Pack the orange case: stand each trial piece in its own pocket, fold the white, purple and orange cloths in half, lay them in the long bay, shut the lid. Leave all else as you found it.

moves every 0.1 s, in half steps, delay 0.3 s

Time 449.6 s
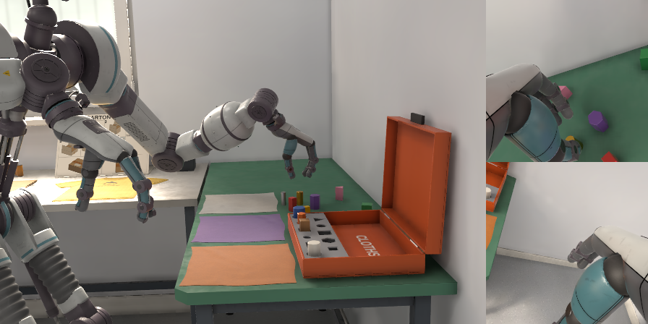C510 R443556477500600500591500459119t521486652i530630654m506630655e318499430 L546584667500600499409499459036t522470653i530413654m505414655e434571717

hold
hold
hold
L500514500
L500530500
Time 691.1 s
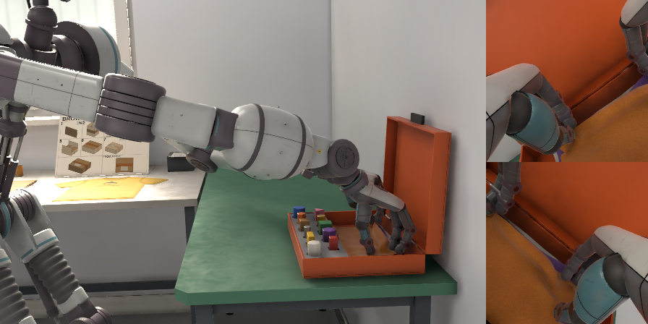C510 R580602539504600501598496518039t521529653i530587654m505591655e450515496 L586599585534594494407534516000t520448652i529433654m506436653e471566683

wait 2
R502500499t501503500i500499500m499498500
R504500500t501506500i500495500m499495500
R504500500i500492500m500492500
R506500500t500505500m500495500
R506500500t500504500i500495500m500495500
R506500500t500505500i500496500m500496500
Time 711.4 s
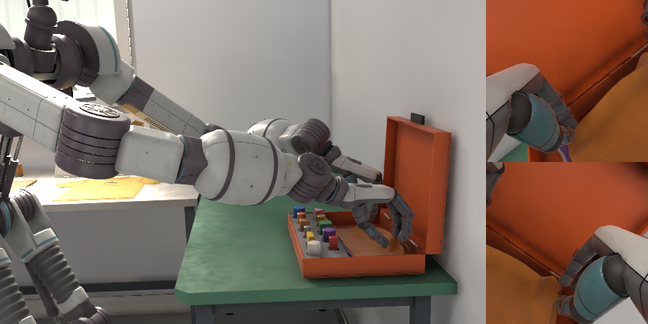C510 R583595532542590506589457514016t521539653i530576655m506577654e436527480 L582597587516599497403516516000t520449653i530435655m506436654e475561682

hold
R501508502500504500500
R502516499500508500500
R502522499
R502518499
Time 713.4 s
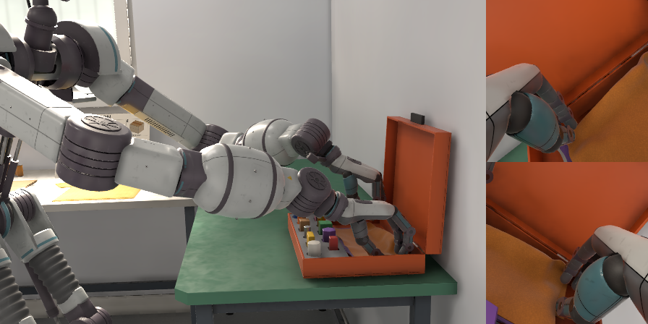C510 R582603530539592504591461510026t521536653i530583655m506583654e435532482 L582597587516599497403516516000t520449653i530435655m506436654e475562682

R494506500500500506500e508478499
R494506500500500506500e508480499 Li500502500
R496506500500500504500t500494501i500499500
R496508501499500503500t500504501i500497500m500498500 Lt500498499i500502499
R497506499t500510500i500494499m500497499
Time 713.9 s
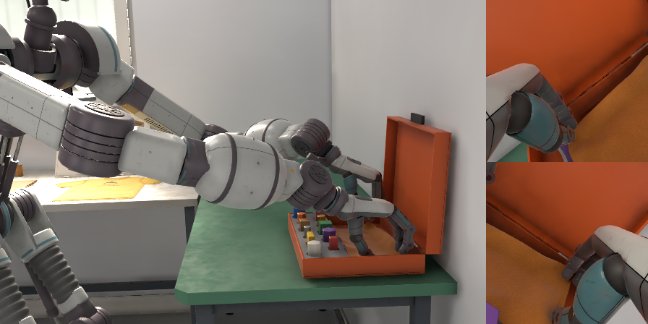C510 R580603531533594504594467510048t522521652i530590655m506590654e438525481 L582597587516599497403516516000t520449653i530434655m506436654e475562682

Rt500512499i500493499m500496499
Lt501497499
Rt499496501i500506501m500503501
R501500502
hold
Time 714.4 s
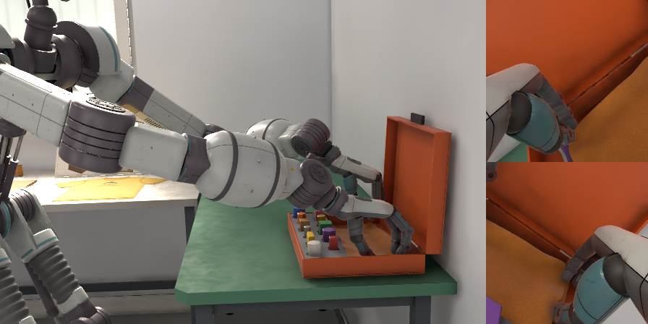C510 R579603530532595503594468510032t522532652i530583654m506587654e438525481 L582597587516599497403516516000t520449653i530435655m506436654e475562682

R501502502t500495501
Rt500495501
hold
Rt501495501
Li500503499
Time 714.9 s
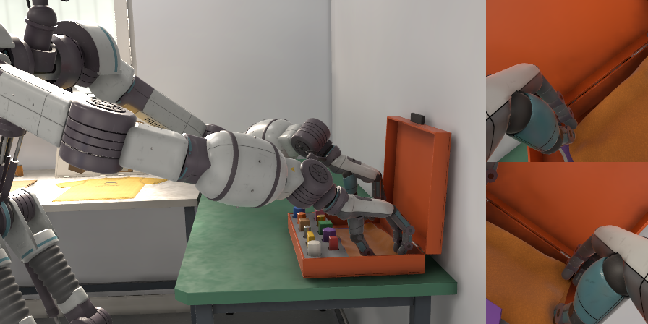C510 R579603531532595503594468510041t521528653i530590655m506590655e438525482 L582597587516599497403516516000t520449653i530434655m506436654e475562682

R500502500500500504500t501494501
R502496499499500509500
R504494499498498511500t501494500
R504496494498496511500 Lt501497499
R504500494499496509500t500502500
R500504496t499504500e512482508
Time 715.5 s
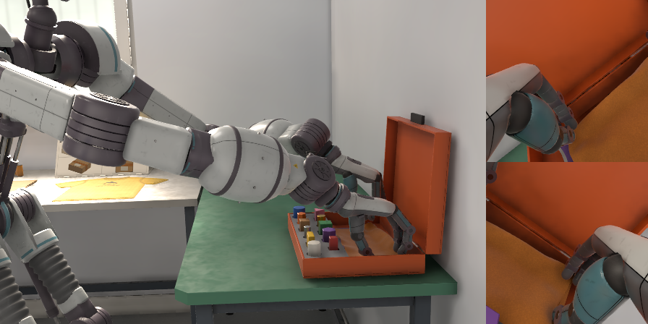C510 R579603531528596503595472511046t522524654i530590655m506590655e440522482 L582597587516599497403516516000t520449653i530435655m506436654e475562682

R497508499e503494503
R498506501
R498508501501500497500
hold
hold
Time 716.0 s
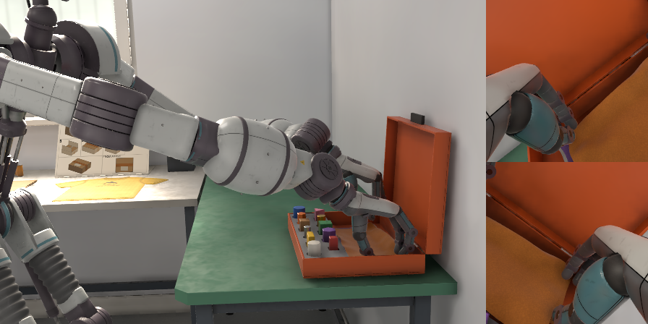C510 R580603530523597503596477513044t521526654i530590655m506590655e443516485 L582597587516599497403516516000t520449653i530435655m506436654e475562682

Rt501499500
R500506500
R500506500498500501500t501496500i500503500m500503500
R497506499500502504500t501491500i500506500m500506500
R497504499500502504500t501486500i500509500m500509500
R496504500500502504500t501481500i500510500m500510500
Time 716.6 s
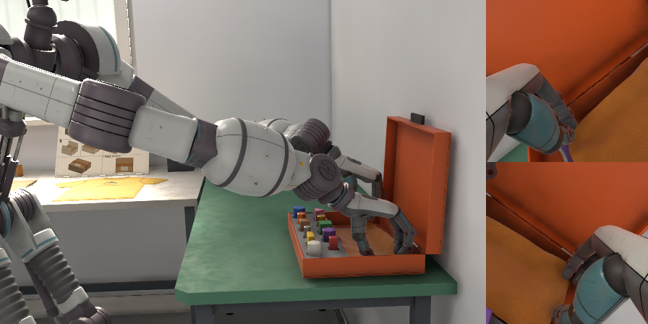C510 R579603530524597503596476513042t521527653i530590655m506590655e442517484 L582597587516599497403516516000t520449653i530435655m506436654e475562682

R494506500500502504500t500482500i500508500m500508500
R494506500500502504500t500485499
R494508500499502503500t500489499
R496508500499502503500
R495506498499502503500t500503501i500499500m500499500
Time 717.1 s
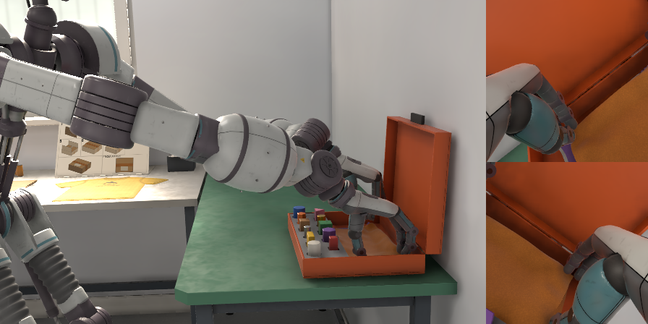C510 R578603530519598502598481511074t522509653i530603655m505603655e443515485 L582597587516599497403516516000t520449653i530435655m506436654e475562682

R495506498499502503500t500510501i500496500m500497500
R496506500t500515500i500493499m500496499
Rt500514500i500493499m500496499
Ri500495500m500496500
Rt500503500i500497500m500496500
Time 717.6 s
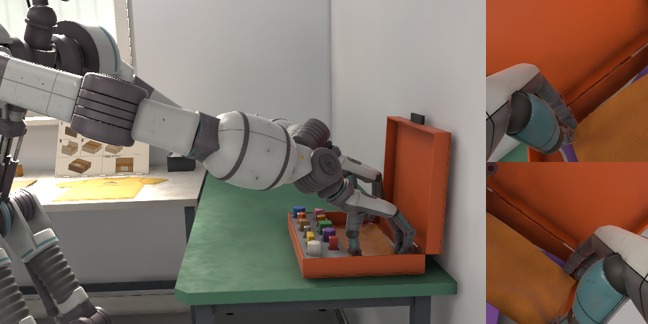C510 R576603530516599501598484510069t521511653i530601655m505602655e443514485 L582597587516599497403516516000t520449653i530435655m506436654e475562682

Ri500498500m500496500
Ri500498500m500496500
hold
R499496498t500503500i500497500m500497500
R500486500t500507500i500494500m500496500
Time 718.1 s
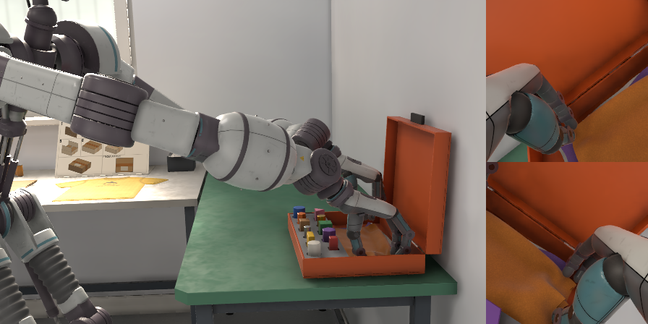C510 R576604530516599501598484510052t521522653i530594654m506596654e443515484 L582597587516599497403516516000t520449653i530435655m506436654e475562682

R500476500t501510499i500492499m500495499
R498474501t501510499i500493499m500495500
R496480500501500502500t500508499i500494499m500495500
R496490500500502504500t499495501i500502501m500501501
R496496500500502504500t499497501i500501501m500499500
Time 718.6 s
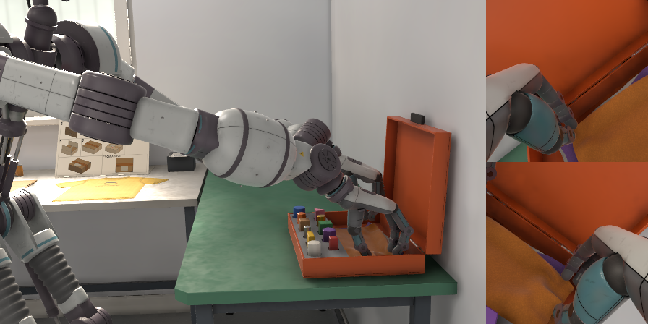C510 R576600530517599501598483510037t522530652i530587654m506589654e443513483 L582597587516599497403516516000t520449653i530435655m506436654e475562682

R496500501500502504500t499500501i500498501m500496500
R496502500500502504500
Rt500504500i500495500m500496500
Rt500504500i500495500m500496500
R500500500t500504500m500496500
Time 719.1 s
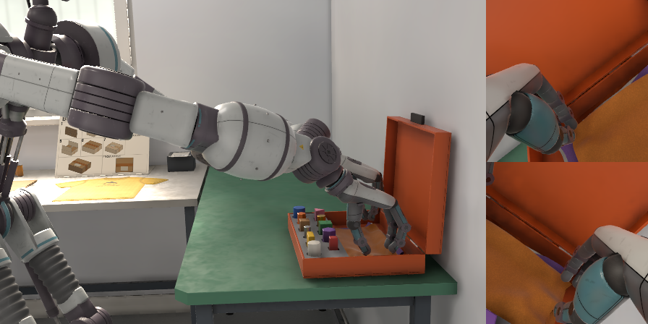C510 R575598530513599501599487508032t521532653i530584655m506585654e443511482 L582597587516599497403516516000t520449653i530435655m506436654e475562682

Rt501500500i500499500m500501500
Rt500505499i500496499m500499500
R497502499501500502500t500502500i501500500m500498500
R495508498500502504500t500502500i500498500m500499500
R492512496500502506500t500505499i500496499m500498500
R493516498t500499500i499500500m500500501
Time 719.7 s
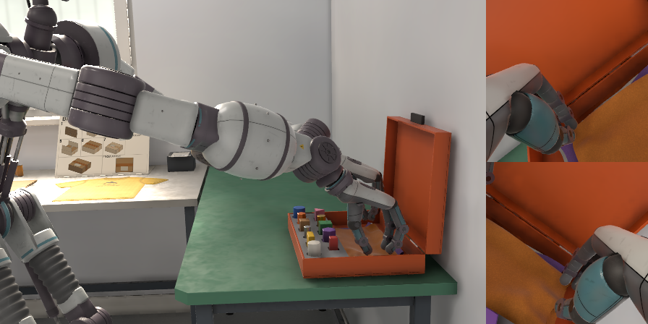C510 R575598530513599501599487508022t522537653i530578654m506581654e443511483 L582597587516599497403516516000t520449653i530435655m506436654e475562682

R496516500i500503500m500499500
R498518501
R500516500
R500512500
R500508500
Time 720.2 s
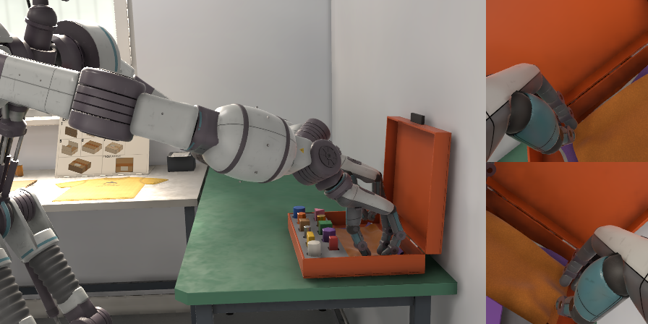C510 R573602529509600501599491507018t522539653i529576654m506579655e443512483 L582597587516599497403516516000t520449653i530435655m506436654e475562682

R500506500
hold
hold
hold
hold
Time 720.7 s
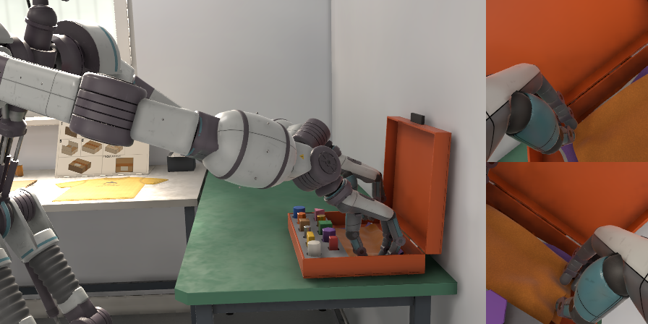C510 R573605529509600501599491507020t521538653i530578654m506578654e443514484 L582597587516599497403516516000t520449653i530435655m506436654e475562682

hold
R499502498
hold
R499500498
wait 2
R503502501499500498500t500497500i500503500m500503500
R504502500t500493500i500506500m500507500
R506502500t500490500i500509500m500510500
